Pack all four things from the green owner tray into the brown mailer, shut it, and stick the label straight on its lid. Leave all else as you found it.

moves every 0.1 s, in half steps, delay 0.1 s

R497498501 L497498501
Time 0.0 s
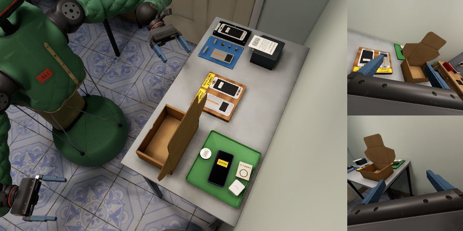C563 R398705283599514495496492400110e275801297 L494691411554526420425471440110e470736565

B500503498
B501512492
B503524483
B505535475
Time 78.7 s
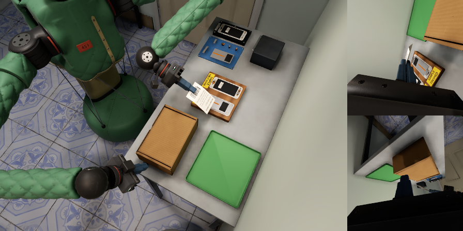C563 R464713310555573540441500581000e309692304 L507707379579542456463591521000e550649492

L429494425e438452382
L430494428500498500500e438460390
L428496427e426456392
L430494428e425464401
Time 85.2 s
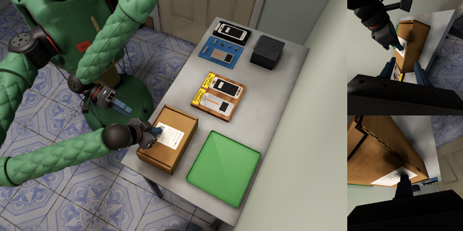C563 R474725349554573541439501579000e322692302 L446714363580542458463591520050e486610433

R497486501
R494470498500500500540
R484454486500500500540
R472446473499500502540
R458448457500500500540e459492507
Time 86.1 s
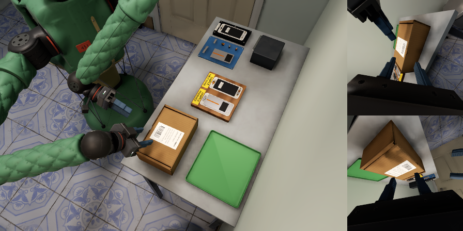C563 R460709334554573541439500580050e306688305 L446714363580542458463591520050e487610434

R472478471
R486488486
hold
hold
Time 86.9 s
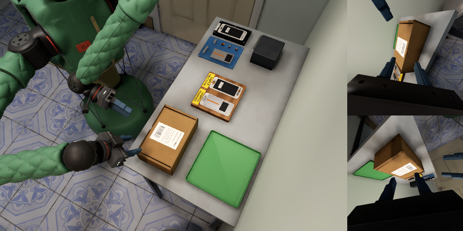C563 R455705328554573541439500579050e302688306 L446714363580542458463591520050e487610433

hold
hold
hold
hold
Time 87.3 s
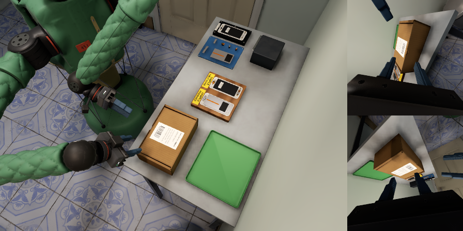C563 R455705328554573541439500579050e302688306 L446714363580542458463591520050e487610433

done
